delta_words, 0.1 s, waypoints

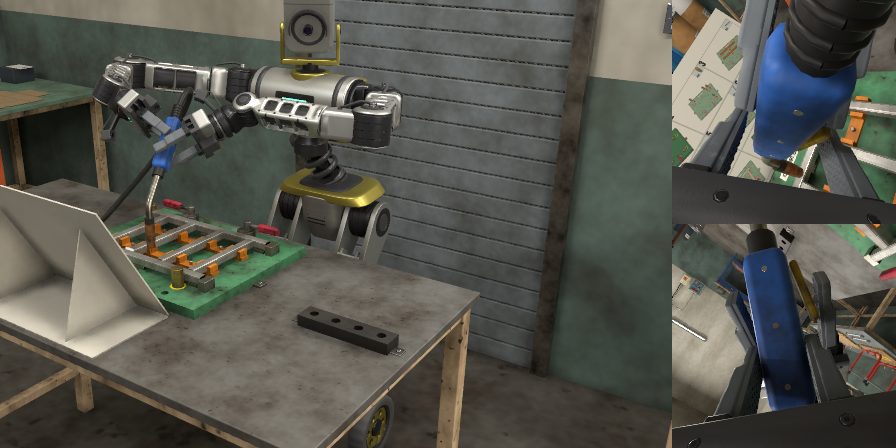R -363 435 1632, 76 35 -55, 16 71 68, 37. L -366 472 1601, -86 45 -26, 16 71 68, 62. Base. Camera 726, 1 36 93, 100 -2 0

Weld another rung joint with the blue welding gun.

R right 7 near 4 tipaway 0 close 10 L right 7 down 2 near 5 ccw 1 B501500500
